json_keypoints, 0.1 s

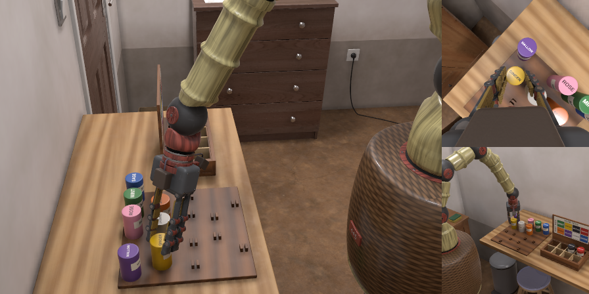R 636 -20 85, 25 24 -94, 68 -73 -1, 44. Base. Camera 623 752 809, -12 -83 -54, -99 15 0
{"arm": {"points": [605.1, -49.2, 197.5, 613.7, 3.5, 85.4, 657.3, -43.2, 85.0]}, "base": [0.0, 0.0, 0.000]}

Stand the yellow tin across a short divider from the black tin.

{"arm": {"points": [605.5, -49.9, 207.7, 614.7, 2.2, 95.6, 657.2, -43.2, 95.2]}, "base": [0.0, -0.1, 0.000]}
